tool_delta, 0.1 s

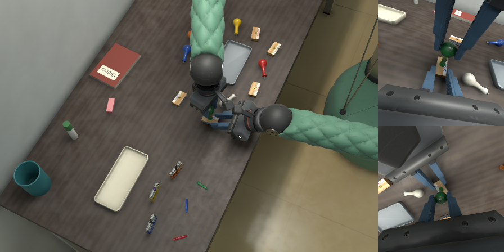R -28 1167 663, 0 100 0, -62 0 -79, 27. L -6 1222 652, -78 55 31, 37 0 93, 24. Camera 2022, -7 88 46, 100 8 0

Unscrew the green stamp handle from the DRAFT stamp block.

R500500500500500443497 L500500500500500500477
